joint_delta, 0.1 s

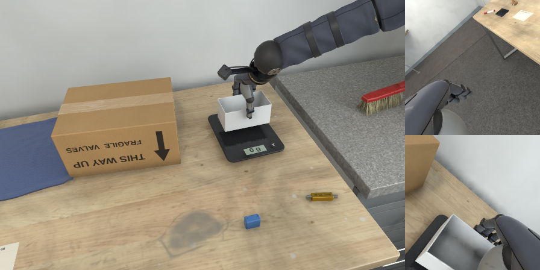R joints 15 101 -48 78 66 -53 89, 336 -780 99, 0 0 -100, 4 -100 0, 69, tips 15 5 124, 21 89 125, 4 89 125, -13 88 122, -28 88 109. L joints 100 8 -81 112 66 -104 99, 436 -65 281, 0 0 -100, -100 0 0, 96, tips 15 12 123, 21 -106 124, 4 -106 125, -13 -107 122, -28 -104 102. Torso joints 762. Camera 590 -92 619, -14 -75 -65, -97 23 -5

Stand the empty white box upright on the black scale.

R496486497492488507508485t499515499i500493501m500496500r500498500l501499500
